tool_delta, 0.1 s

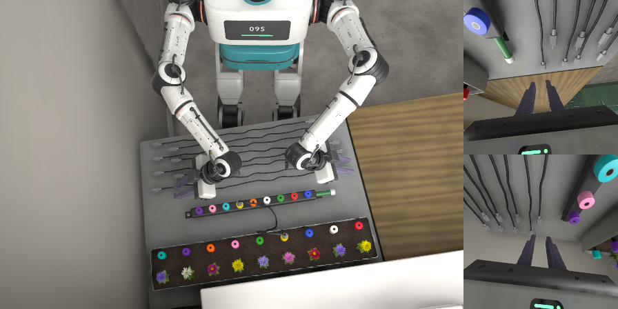R -251 1202 309, -68 73 -10, 11 -3 -99, 27. L 297 1205 382, 69 72 10, -16 1 99, 27. Base. Camera 2081, -6 94 34, 100 6 0

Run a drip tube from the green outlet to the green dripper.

R517491522501497496500 L518511520500498502500 B500500500
